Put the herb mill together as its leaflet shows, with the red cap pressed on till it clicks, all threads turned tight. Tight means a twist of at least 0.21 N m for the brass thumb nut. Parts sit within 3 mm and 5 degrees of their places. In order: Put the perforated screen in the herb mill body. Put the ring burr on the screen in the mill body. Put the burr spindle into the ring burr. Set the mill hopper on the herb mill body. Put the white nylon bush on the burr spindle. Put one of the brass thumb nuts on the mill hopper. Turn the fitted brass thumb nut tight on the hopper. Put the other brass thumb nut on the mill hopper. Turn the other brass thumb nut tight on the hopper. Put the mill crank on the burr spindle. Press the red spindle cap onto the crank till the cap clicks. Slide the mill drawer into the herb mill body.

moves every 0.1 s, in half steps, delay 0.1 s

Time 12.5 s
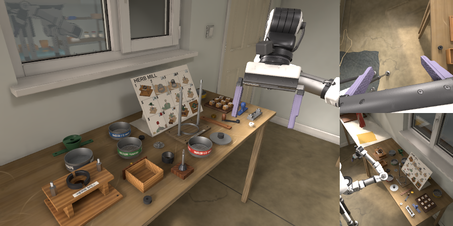C527 R557562357478587455413504550110e603558453

hold
R498502501500502500500
R488508507501512498500
R473520515504526495500
R457534528506542493500
R443546543506556493500e520474512
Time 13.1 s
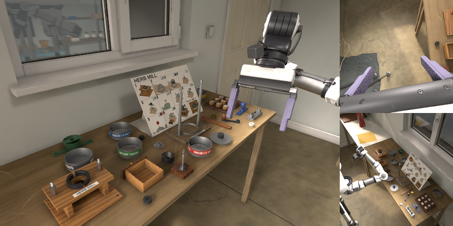C527 R553565359475588460421505561110e603557453

R434554561505568495500e529466516
R431558579506576500500e531462515
R431560593506582502500e533462515
R437560603505580505500e534462513
R445554610506576510500e532462511
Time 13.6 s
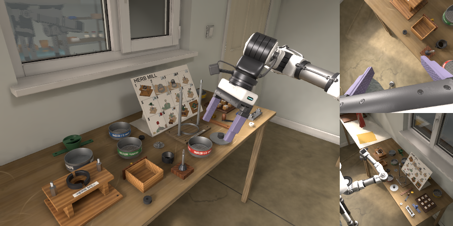C527 R535581379458590488478502597110e610549457

R459546607505568512500e532466511
R469538597503556513500e529472508
R479528579503542511500e523476506
R487518555502528509500e516482502
R497508528501516504500
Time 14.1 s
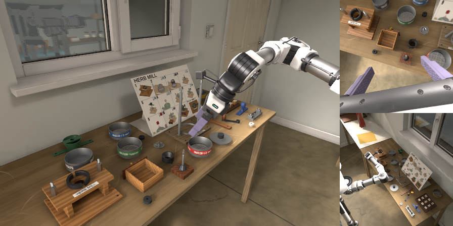C527 R526591405450585515530500596110e618541459

R499502510501506502500
hold
hold
R483522524500504500460
R467542551500508500460
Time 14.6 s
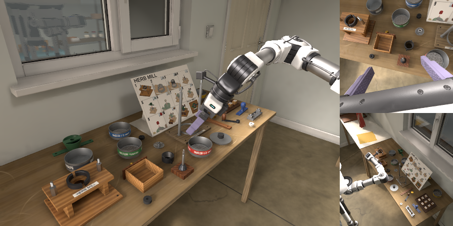C527 R525592408450584518534500594110e619539460

R459554566500508500460
R457554567500508500460
R457554567500510500460
R456556569500510500469
R456556569500510500500
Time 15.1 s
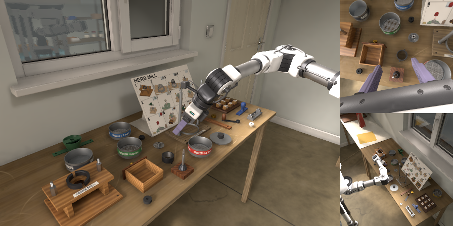C527 R514607426452585522542500591062e618548461

R456556569500510500500
R456554569502510501500
R456554569502510501500
R460552564500510500500
R464548557499508502500
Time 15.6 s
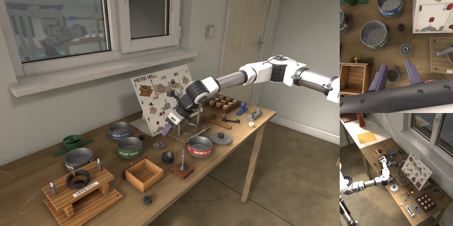C527 R502622445455585527551500586040e613558460

R474540543501506502500
R485536525
R491522512500502500500
hold
R499500502
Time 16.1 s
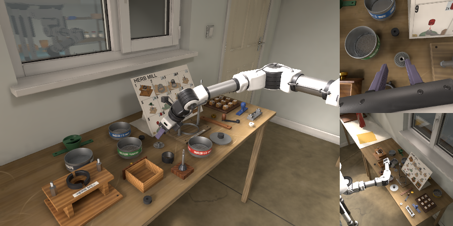C527 R497631453456585529554500584040e609565457

R500500500
hold
hold
R495520517
R489542532
R488554528
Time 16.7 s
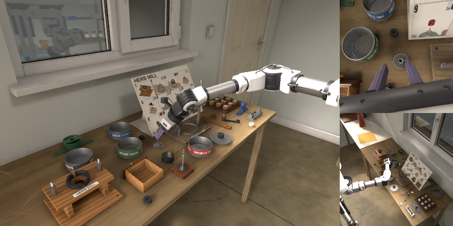C527 R496634456455585529554500584040e609566457

R492550514
R494540507
R495530503
R498518501
R498508499
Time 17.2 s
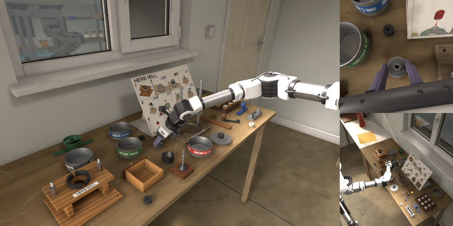C527 R494645459455585529554500584040e607573455

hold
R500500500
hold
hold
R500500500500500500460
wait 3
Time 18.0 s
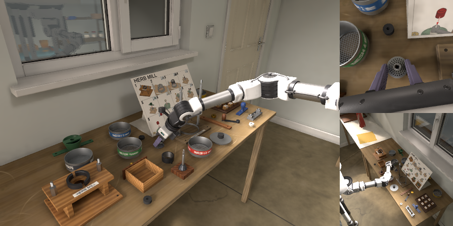C527 R494645459455585529554500584032e606574455

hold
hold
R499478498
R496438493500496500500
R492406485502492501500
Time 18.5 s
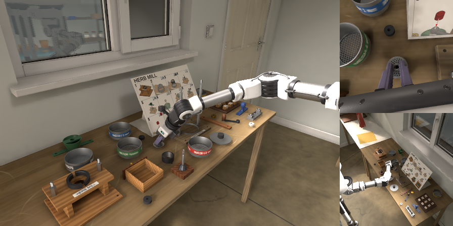C527 R494642459455585529554500584016e606573455

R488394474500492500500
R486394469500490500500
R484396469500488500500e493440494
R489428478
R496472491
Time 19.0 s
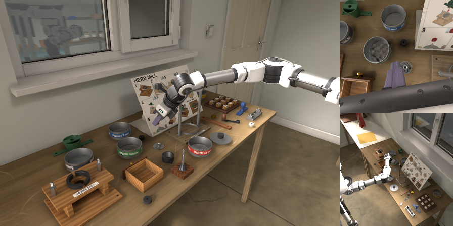C527 R490614452452584525546500589000e606558455

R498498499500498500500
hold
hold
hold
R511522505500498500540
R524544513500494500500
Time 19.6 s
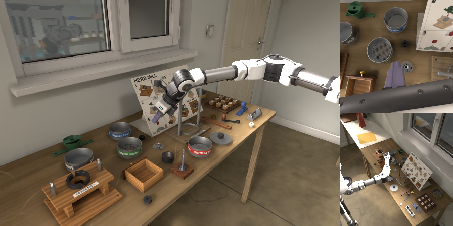C527 R490613451452584525545500589000e606556455

R529558516500492500500
R529562516498492499500
R522556512
R513546506500496500500
R508528502
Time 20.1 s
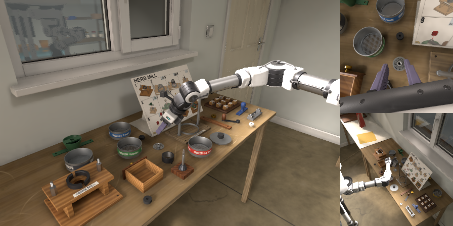C527 R497627455451585521540500592040e612563459

R504512501
R500502500
hold
hold
R491524504
R481548507
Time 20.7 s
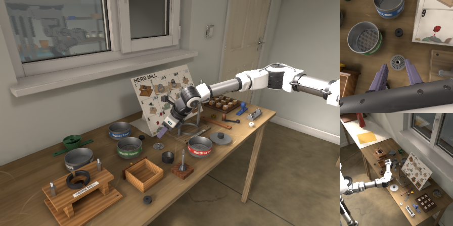C527 R498631455451584521539500592040e613565460

R484554506
R491546504
R493536502
R495528503
R498518501
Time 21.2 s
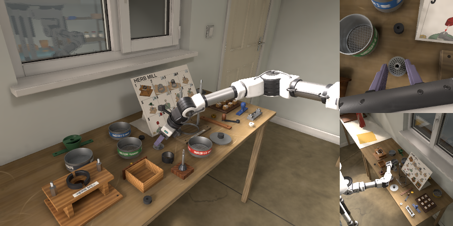C527 R494643456451584521539500592040e609573457

R500508500
R500502500
hold
hold
R500500500500502500460
hold
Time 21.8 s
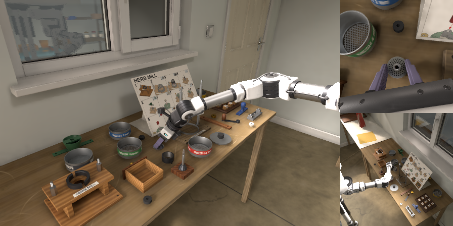C527 R494645457451584521539500592040e609574456

hold
hold
hold
hold
hold
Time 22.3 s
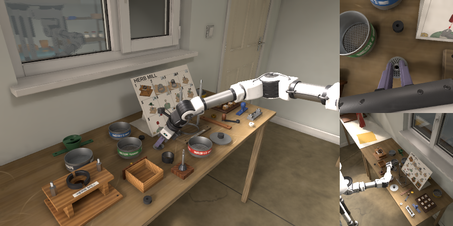C527 R494645457451584522540500592016e609574456

hold
R499478498500498500500
R496438493
R493406488500496500500
R487394478500494500500
R485394473500494500500
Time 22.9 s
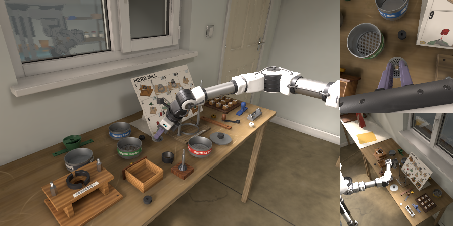C527 R493631455450584521538500593016e609568457

R484394469500494500500
R485396471
R486400475498496499500
R489414480498494499500
R491430481
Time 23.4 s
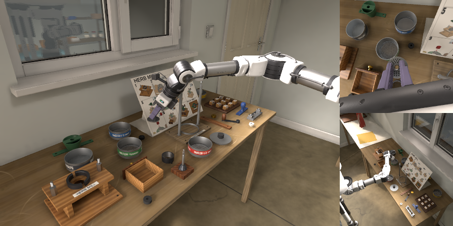C527 R489603447450585517533500594016e606554455

R493452486
R495478495
hold
hold
hold
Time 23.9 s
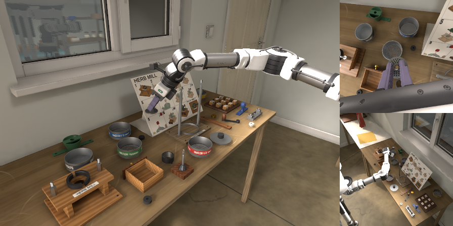C527 R487595445449585517532500595016e605549453

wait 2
B500503500
B500508500
R501500498502498501500 B500513500
B500518500
R500498500500500500500 B500523500
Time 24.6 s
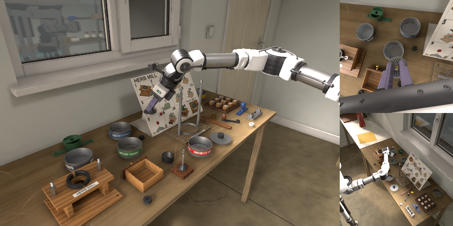C527 R485595442449584517531500595016e603549451

B500528499
R498500499 B499532499
B499535499
B500537500
B500539500
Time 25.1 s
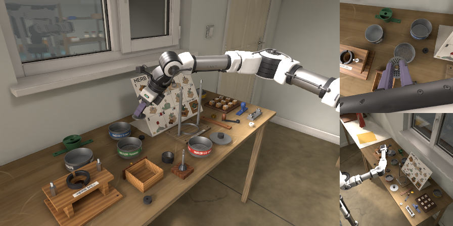C527 R475594431449584517532500595016e593549440

B500541499
B500542499
B499543500
B499542500
B500540499
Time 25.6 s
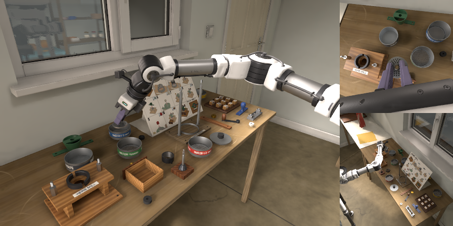C527 R460595415449584517532500595016e578549423

B500538499
B500535499
B500532500
B499529500
B499525500
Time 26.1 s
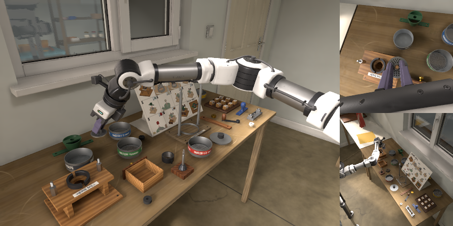C527 R446595401449584517532500595016e564549409

B500519500
B500514500
B500509499
hold
hold
